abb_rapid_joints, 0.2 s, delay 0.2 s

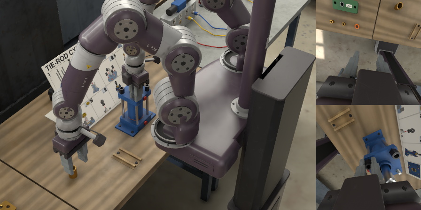R joints -23 35 31 101 2 13 -55, 379 -49 175, 0 1 -100, 97 -24 0, 16. L joints 45 -1 39 115 0 26 -45, 255 386 302, 0 0 -100, 0 -100 0, 46. Torso joints 887. Base. Camera -432 974 1321, 42 -60 -67, -82 -57 0
T_ROB_R: MoveAbsJ [-23.2,35.2,30.5,100.8,2.3,13.3,-55.3], vmax, fine, tool0;
T_ROB_R: g_MoveTo 16.0;
T_ROB_L: MoveAbsJ [45.2,-1.2,39.4,115.1,0.1,26.4,-45.4], vmax, fine, tool0;
T_ROB_L: g_MoveTo 46.0;
Set_torso [887.3];
Set_base [0.0,0.0,0.0];

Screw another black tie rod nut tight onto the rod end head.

T_ROB_R: MoveAbsJ [-23.5,35.3,30.6,100.5,0.6,13.7,0.7], vmax, fine, tool0;
T_ROB_R: g_MoveTo 0.0;
Set_base [-0.1,-0.2,0.0];
